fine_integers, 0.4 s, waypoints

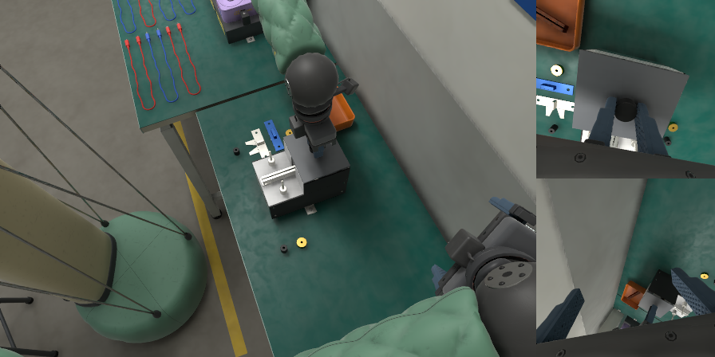R 898 -269 329, 22 56 -80, -61 -56 -56, 110. L 727 16 150, 5 1 -100, 27 -96 1, 25. Base. Camera 666 -416 836, -6 47 -88, 99 -6 -10
89840,-26935,32874,-23286,9106,30,11000,72675,1611,14977,-31098,-4347,-756,2458,0,0,0

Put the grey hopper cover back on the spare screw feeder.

89824,-26894,32898,-23289,9106,28,11000,72478,1638,14732,-31116,-4340,-265,0,-1,4,-1
